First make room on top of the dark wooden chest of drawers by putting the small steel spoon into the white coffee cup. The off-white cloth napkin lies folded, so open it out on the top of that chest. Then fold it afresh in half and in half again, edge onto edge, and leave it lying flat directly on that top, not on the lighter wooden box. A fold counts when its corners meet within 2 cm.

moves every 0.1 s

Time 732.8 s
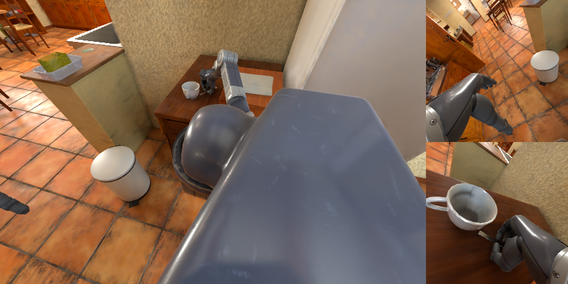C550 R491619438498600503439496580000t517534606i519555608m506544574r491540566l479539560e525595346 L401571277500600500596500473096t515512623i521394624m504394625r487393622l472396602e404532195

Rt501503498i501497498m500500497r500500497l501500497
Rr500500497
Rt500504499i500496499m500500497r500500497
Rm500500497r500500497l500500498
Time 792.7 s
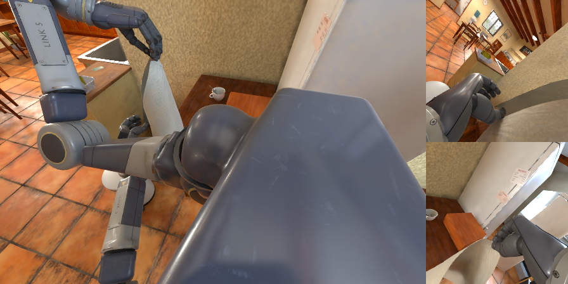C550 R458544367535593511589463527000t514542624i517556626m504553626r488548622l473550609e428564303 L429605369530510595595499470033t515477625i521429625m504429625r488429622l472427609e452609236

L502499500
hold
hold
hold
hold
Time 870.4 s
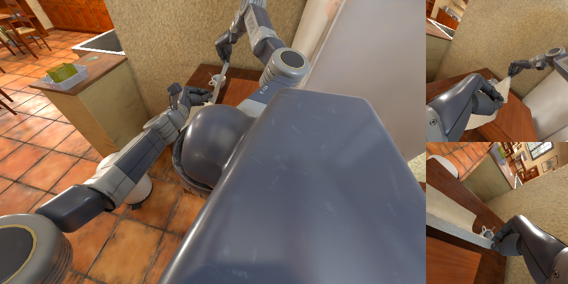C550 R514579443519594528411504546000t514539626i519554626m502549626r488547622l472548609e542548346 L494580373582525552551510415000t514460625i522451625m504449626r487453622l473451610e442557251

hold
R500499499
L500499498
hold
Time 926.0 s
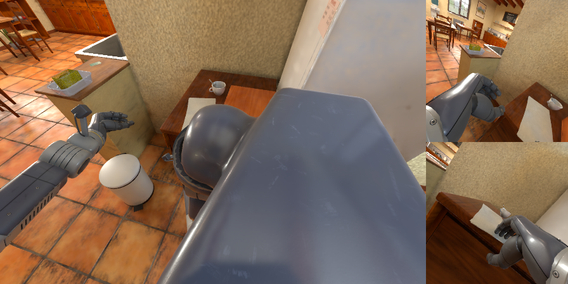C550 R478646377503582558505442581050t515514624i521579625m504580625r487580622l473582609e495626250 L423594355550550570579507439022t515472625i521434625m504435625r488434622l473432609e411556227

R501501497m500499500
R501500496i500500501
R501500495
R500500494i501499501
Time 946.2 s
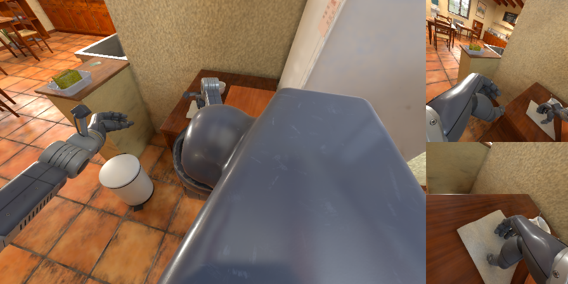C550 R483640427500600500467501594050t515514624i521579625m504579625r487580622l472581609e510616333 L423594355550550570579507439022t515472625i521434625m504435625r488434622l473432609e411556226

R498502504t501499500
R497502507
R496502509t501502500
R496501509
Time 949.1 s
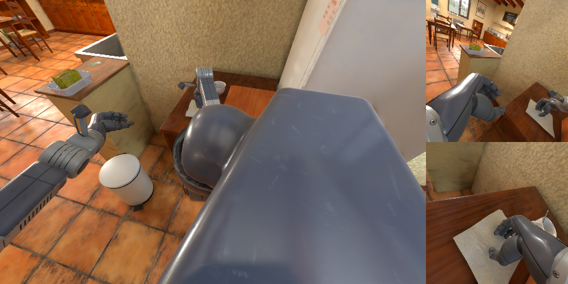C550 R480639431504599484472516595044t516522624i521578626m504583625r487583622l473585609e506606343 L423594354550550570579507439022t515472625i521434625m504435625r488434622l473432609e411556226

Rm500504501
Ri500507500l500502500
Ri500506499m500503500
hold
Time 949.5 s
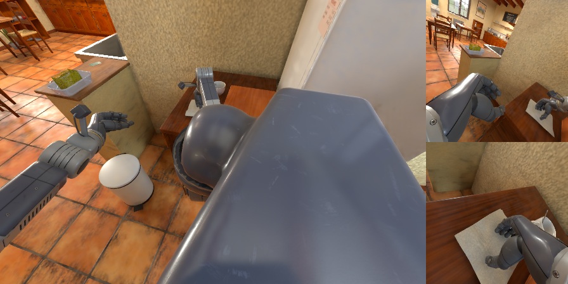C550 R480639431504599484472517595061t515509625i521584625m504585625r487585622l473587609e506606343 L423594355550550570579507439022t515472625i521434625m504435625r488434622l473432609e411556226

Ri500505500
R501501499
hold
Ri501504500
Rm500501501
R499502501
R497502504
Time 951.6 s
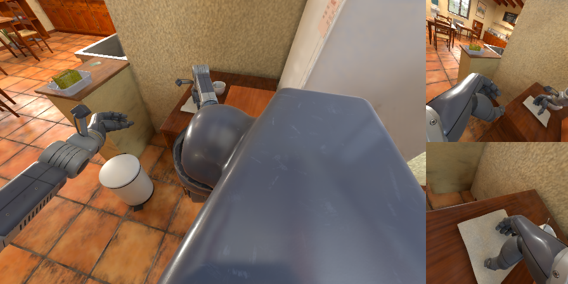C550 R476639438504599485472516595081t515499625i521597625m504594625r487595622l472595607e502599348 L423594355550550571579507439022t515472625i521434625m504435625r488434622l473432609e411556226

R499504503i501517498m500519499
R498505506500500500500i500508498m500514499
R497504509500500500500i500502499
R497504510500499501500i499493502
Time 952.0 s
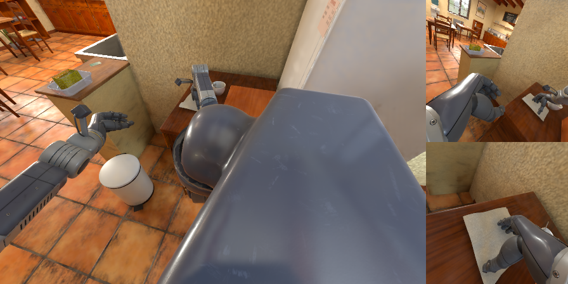C550 R475639442504599487472513595096t515494625i522607624m504605624r487600622l472599605e501597350 L423594355550550571579507439022t515472625i521434625m504435625r488434622l473432609e411556226

R497504510500499501500i499492502m500505500
R497504509500499500500i499493501m500503500
R496504509500499500500m500501501
R496504509i500499500m500500501
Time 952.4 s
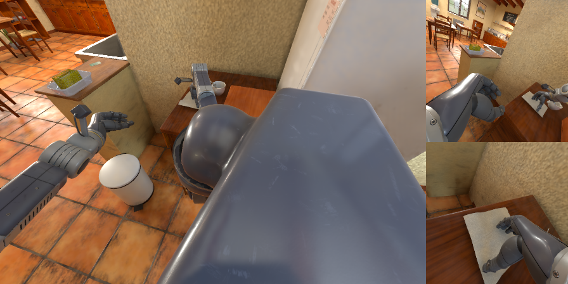C550 R473639447504599490470511595092t515495625i521599625m504604625r487600622l472599605e499592352 L423594355550550571579507439022t515472625i521434625m504435625r488434622l473432609e411556226

R497504508500500501500m500499501
R498504506
R499504504499499500500m501501500
R499504502
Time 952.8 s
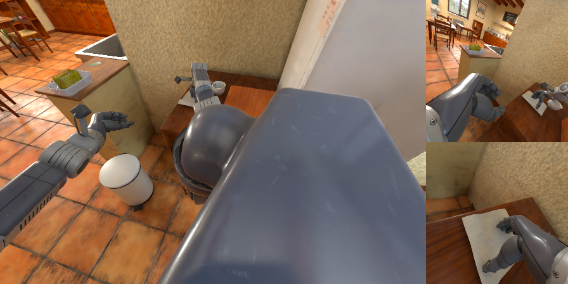C550 R472639451503600491470509595090t515495625i521599625m504599625r487600622l472599605e496586355 L423594355550550571579507439022t515472625i521434625m504435625r488434622l473432609e411556226

hold
hold
Rm500504501
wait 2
R502503494
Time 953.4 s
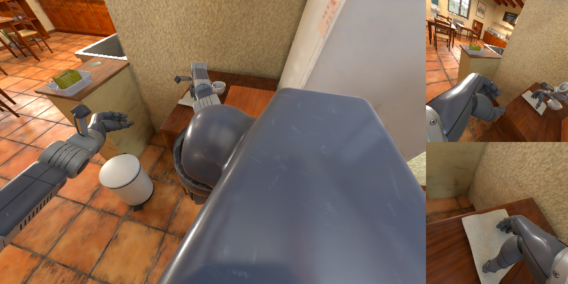C550 R472639451503600491470509595089t515494625i521599625m504599625r487600622l472599605e495584356 L423594355550550571579507439022t515472625i521434625m504435625r488434622l473432609e411556226

R502503493
R502498494
R502491496m501502501
R502477498
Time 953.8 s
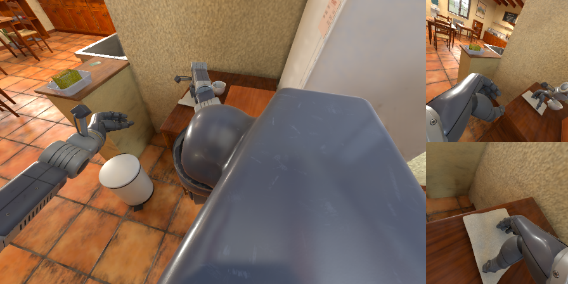C550 R472638449503599490470511595092t515494625i521599625m504603626r487600622l472599605e497586354 L423594354550550570579507439022t515472625i521434625m504435625r488434622l473432609e411555226

R503461500501501501500m500498500
R507452500505504502500m500497499
R512451502509508502500
R520456508512510502500e515503499
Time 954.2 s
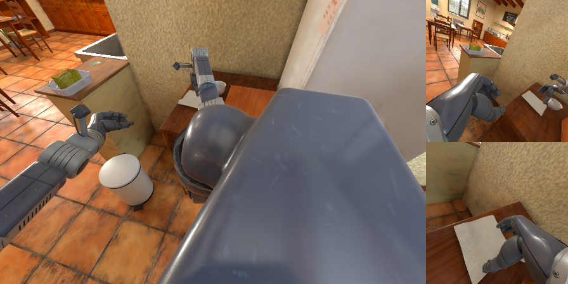C550 R475620451501600497476503597090t515494625i521599625m504600625r487600622l472599605e500587354 L423593354550550570579507439022t515472625i521434625m504435625r488434622l473432609e411555225

R527463514512511503500
R536477520510510502500
R541488524509510501500
R543493525509510500500
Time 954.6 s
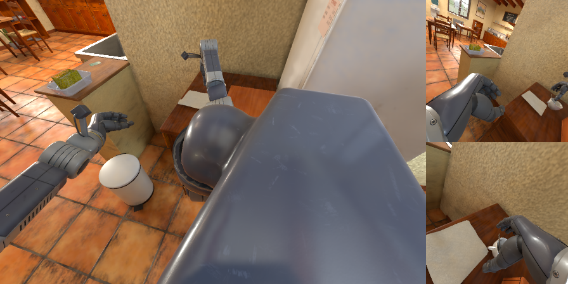C550 R489609461499599513491487599090t515494625i521599625m504600625r487600622l472599605e507585355 L423594354550550570579507439022t515472625i521434625m504435625r488434622l473432609e411556226

R542494525508509500500
R538495521507508500500
R531496517507507500500
R521498511505505500500
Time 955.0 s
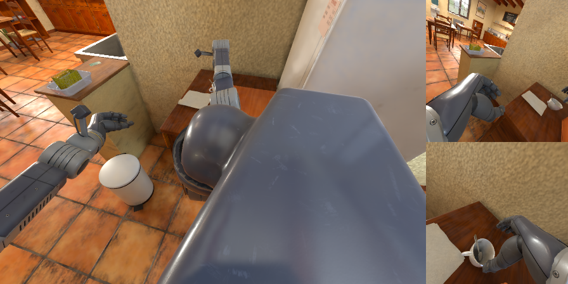C550 R505607471501597524503476597090t515494625i521599625m504600625r487600622l472599605e509578356 L422594354550550570579507439022t515472625i521434625m504435625r488434622l473432609e411556225

R513498505503503500500
R506498501
hold
hold
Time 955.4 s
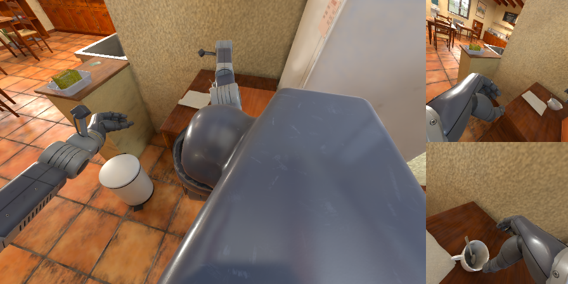C550 R509607474502596526506474596090t515494625i521599625m504600625r487600622l472599605e510575357 L422594354550550570579507439022t515472625i521434625m504435625r488434622l473432609e411556225

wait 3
R501499497
hold
hold
R499499497501500500500t500493498i500507499m500507500r500507500l500505497
R498499497
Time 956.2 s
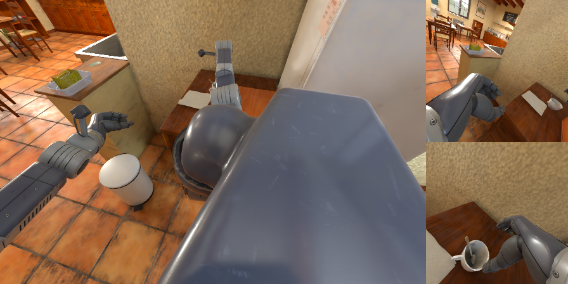C550 R508607473502596527506473596093t515493624i521601625m504601625r487601622l472600605e510576357 L422594354550550570579507439022t515472625i521434625m504435625r488434622l473432609e411556225

R498499497501500500500m500505500
R498499498
hold
hold
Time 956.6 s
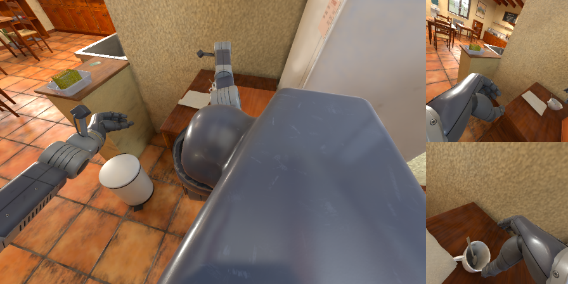C550 R507607473502596527506473596096t515488623i521606624m504606625r487606622l472602604e509577357 L422594354550550570579507439022t515472625i521434625m504435625r488434622l473432609e411556225

hold
hold
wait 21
R501503498e500502501 L501503498e501504502
R501510498e500509501 L501511498e501512502
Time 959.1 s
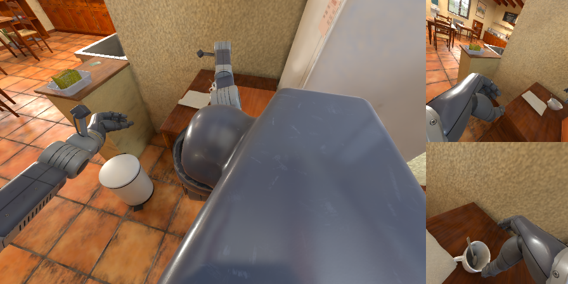C550 R507607474502596528506472596096t515488623i521606624m504606625r487606622l472603603e510577357 L422593354550550570579507439022t515472625i521434625m504435625r488434622l473432609e411555225

R501518497e499517500 L502518498e501519502
R500523498e498520500 L502523498e501524502
R501526498e498521500 L502527498e501527502
R501524498e499522500 L501525498e501526502
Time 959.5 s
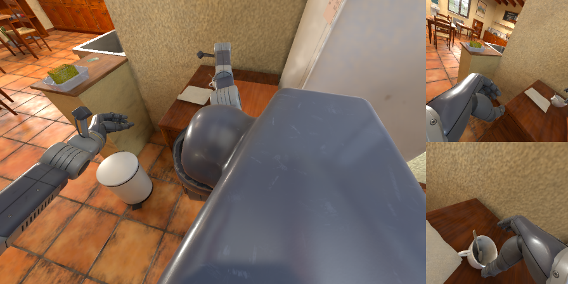C550 R507609474502596527506473596096t515488623i521606624m504606625r487606622l472603603e510577357 L422595354550551570579507439022t515472625i521434625m504435625r488434622l473432609e411557225

R501521497e499521500 L502521498e501522502
R501519497e499519500 L502520498e501520502
R501518498e498518501 L502519498e501519502
R501518498e498518501 L502519498e501519502
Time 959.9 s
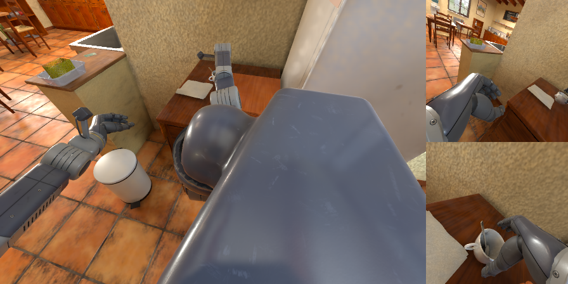C550 R508609474502596527506472596096t515488623i521606624m504606625r487606622l472603603e510577357 L422595354550550570579507439022t515472625i521434625m504435625r488434622l473432609e411557226

R500515498e499518501 L502516498e501516502
R500508498e498510501 L501509498
Re499501500
hold
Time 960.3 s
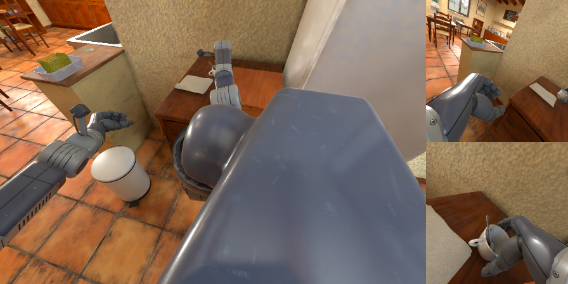C550 R507607474502596528506472596096t515488623i521606624m504606625r487606622l472603603e510576357 L422593354550550570579507439022t515472625i521434625m504435625r488434622l473432609e411555225

L502500497
hold
hold
hold
hold
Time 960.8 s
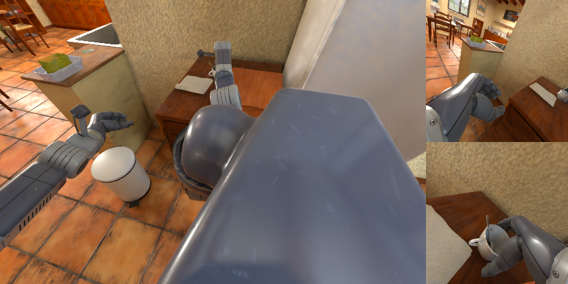C550 R507607474502596527506472596096t515488623i521606624m504606625r487606622l472603603e510576357 L422594354550550570579507439022t515472625i521434625m504435625r488434622l473432609e411556225

hold
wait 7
Rt500511502i500495501m500495500r500495500l500496502
hold
Rt500510501i500494501m500495500l500495502
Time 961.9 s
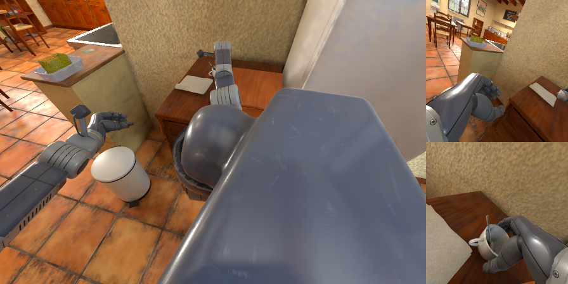C550 R507607474502596527506473596092t515495624i521602625m504603625r487602622l472598606e510576357 L422594354550550570579507439022t515472625i521434625m504435625r488434622l473432609e411556225

Rt500506500i500499500m500495500r500496500l500495502
Rt500505500m500495500r500496500l500495502
Rt500506500m500495500r500496500l500494502
Rt500507500m500495500r500496500l499495501
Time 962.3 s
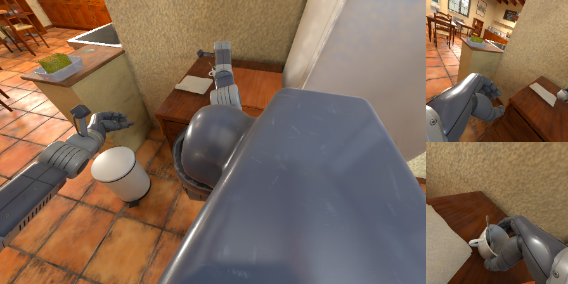C550 R507607474502596527506473596081t515503624i521601625m504596625r487597622l473587610e510576357 L422594354550550570579507439022t515472625i521434625m504435625r488434622l473432609e411556225

Rt500501500m500495500r500496500l499497500
Rt500506500i500495501m500499500r500496500l499509497
Rt500513500i500492502m500497500
Rt500520500i500490502m500496500
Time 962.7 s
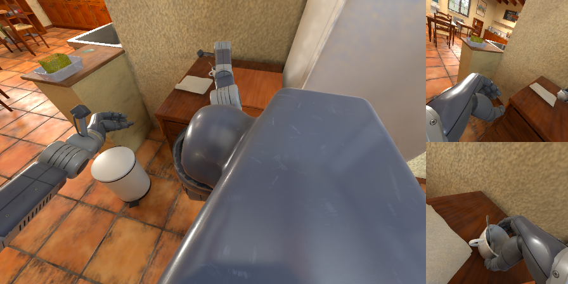C550 R507607474502596527506473596079t515504624i521600625m504596625r487593622l473591608e510576357 L422594354550550570579507439022t515472625i521434625m504435625r488434622l473432609e411556225

Ri500490502m500495500
Rt501519499i500489501m500494500r500499500l500501500
Ri500489502m500493500
hold
hold
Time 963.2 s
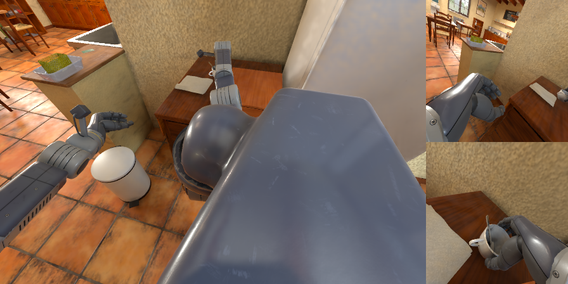C550 R507607474502596527506473596078t515505624i521600625m504596625r487592622l472593608e510576357 L422594354550550570579507439022t515472625i521434625m504435625r488434622l473432609e411556225

hold
hold
hold
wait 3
R500497497 L501498498
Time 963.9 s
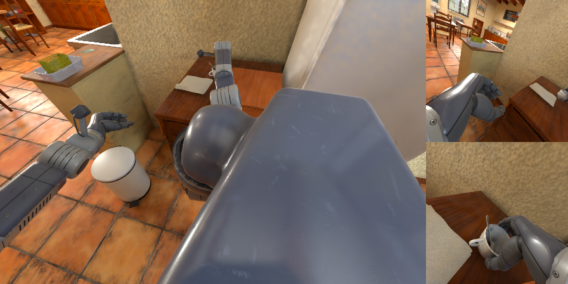C550 R507607474502596527506473596078t515505624i521600625m504596625r487592622l472593608e510576357 L422594354550550570579507439022t515472625i521434625m504435625r488434622l473432609e411556225

R500492497e499493500 L501493498e501493502
R501483498e499483501 L502484498e501485502
R501475498e498478501 L502477498e501480502
R501473497e498477501 L502476497e502478502
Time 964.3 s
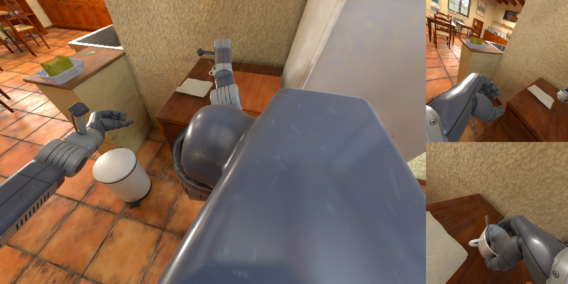C550 R508606473502596527506473596078t515505624i521600625m504596625r487592622l472593608e510577357 L422592354550550570579507439022t515472625i521434625m504435625r488434622l473432609e411556225

R501478497e499479501 L501480497e501480502
R501483498e499481500 L501485498e501485502
R501491498e498486500 L501492498e501491503
Rt502519499i499489501e498492499 L502497498
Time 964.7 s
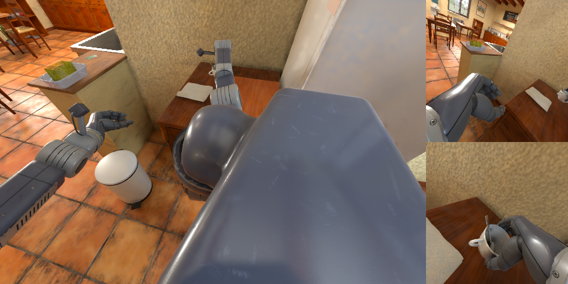C550 R508607474502596527506472596078t515505624i521600625m504596625r487592622l472593608e510576357 L422593354550551570579507439022t515472625i521434625m504435625r488434622l473432609e411555225

hold
R500498497
hold
hold
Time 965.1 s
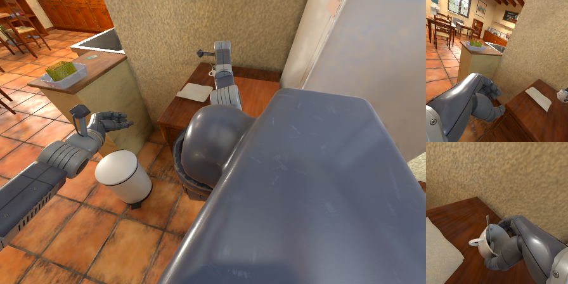C550 R507607473502596527506473596077t516505624i521599625m504596625r487592622l472593608e510577357 L422594354550550570579507439022t515472625i521434625m504435625r488434622l473432609e411555225

R499497495500499500500
R497497492500498500500
R492498486501496501500
R487499479501493501500
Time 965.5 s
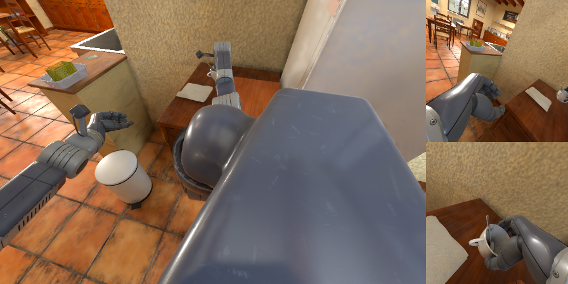C550 R504607470500596528501472596077t516505624i521599625m504595625r487592622l472593608e511582355 L422593354550550570579507439022t515472625i521434625m504435625r488434622l473432609e411555225

R482498472500491500500
R479497466500489500500
R476498463500488500500
R474499462499487500500
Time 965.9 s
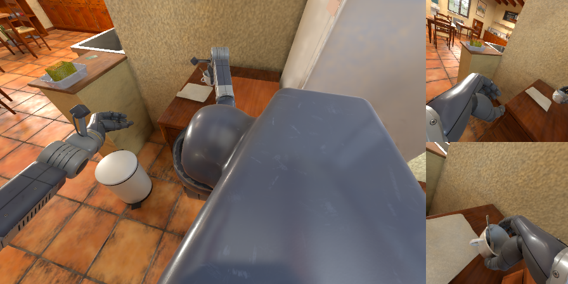C550 R495607456496596528486472595077t516505624i521599625m504595625r487592622l472593608e513597348 L422593354550550570579507439022t515472625i521434625m504435625r488434622l473432609e411555225

R474499463499487500500
R476499464500486501500
R478501466500484501500
R481502469499483500500
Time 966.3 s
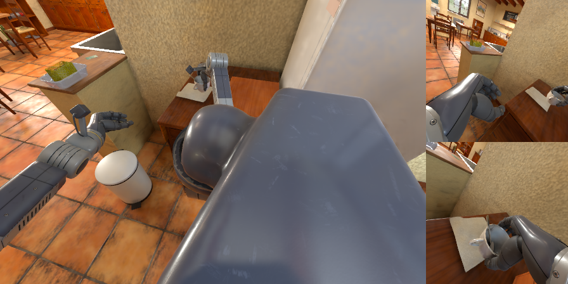C550 R484608441490596527465472589077t516505624i521599625m504595625r487592622l472593608e513607341 L422593354550550570579507439022t515472625i521434625m504435625r488434622l473432609e411555225

R483503471499482500500e505508491
R484503472500481501500e506507492
R484504473500482501500
R485504474500483500500
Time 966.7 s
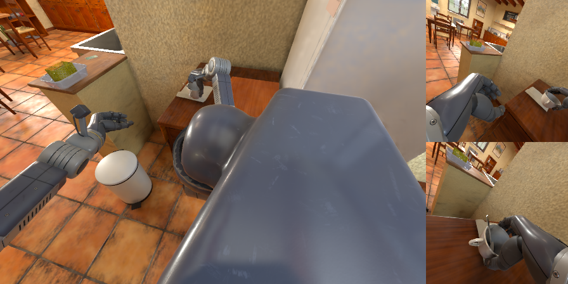C550 R476610429483596523443472577077t516505624i521599625m504595625r487592622l472593608e515611337 L422594354550550570579507439022t515472625i521434625m504435625r488434622l473432609e411555225

R487507478499485500500t500519499i500491502
R491511483499489500500
R495514490500494500500
R498516495
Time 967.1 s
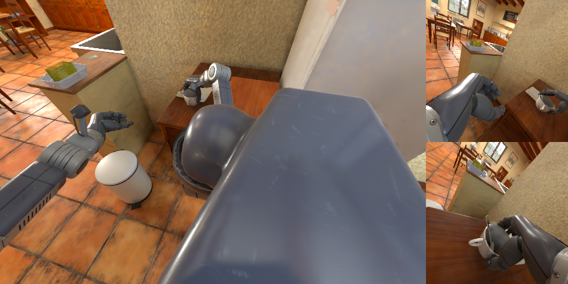C550 R473616423481596520432472568078t516505624i521599625m504596625r487592622l472593608e515614334 L422594354550550570579507439022t515472625i521434625m504435625r488434622l473432609e411555226

R500513498
R501508499
R501503499
hold
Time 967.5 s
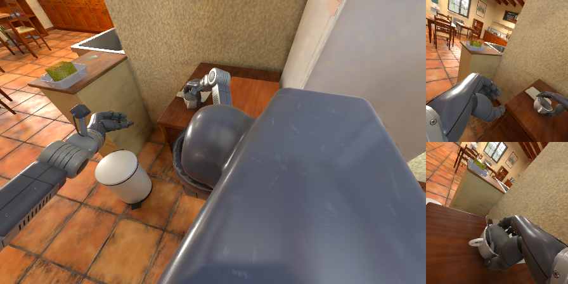C550 R473619423481596520432472568078t515505624i521599625m504596625r487592622l472593608e514616332 L422594354550550570579507439022t515472625i521434625m504435625r488434622l473432609e411555226

R501498498
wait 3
R501498499
hold
hold
Rt500516500i499491502m500495501
R501499499t500507500i500496501m500498500
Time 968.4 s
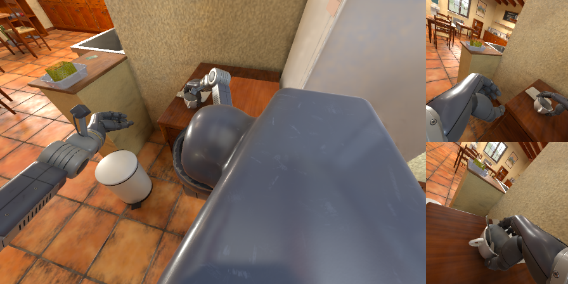C550 R473619423481596520433472568078t515505624i521600625m504596625r487592622l472593608e514616332 L422594354550550570579507439022t515472625i521434625m504435625r488434622l473432609e411555226

Rt500499500i500501500m500501500r500501500
R500499499t500498500i500502500m500502500r500502500l500502499
Rt500498500i500503500m500503500r500504500l500503499
R500499499t500497500i500502500m500504500r500505500l500504498
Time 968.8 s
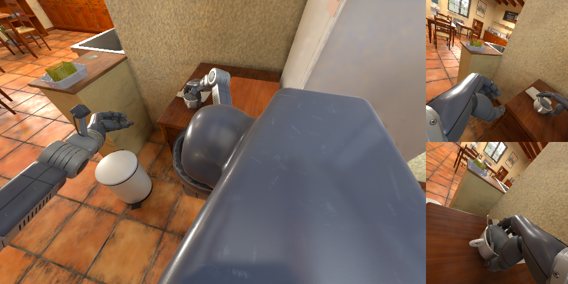C550 R472619424481596520433472568083t515502624i521603625m504598625r487594622l472595607e514616332 L422594354550550570579507439022t515472625i521434625m504435625r488434622l473432609e411555226

R500499500t500487499i500504499m500509500r500510500l500510495
R499499500t500486499i500503499r500511500l500508496
Rm500505500
Rl499503498
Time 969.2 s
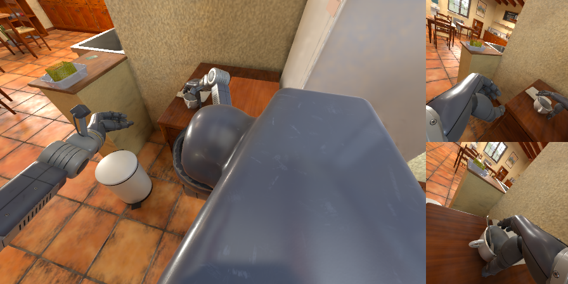C550 R472620424481596520433472568096t515488623i521606624m504607626r487607622l472604603e514616332 L422594354550550570579507439022t515472625i521434625m504435625r488434622l473432609e411555226

R501495499
R501490499
R501482499
R501475498
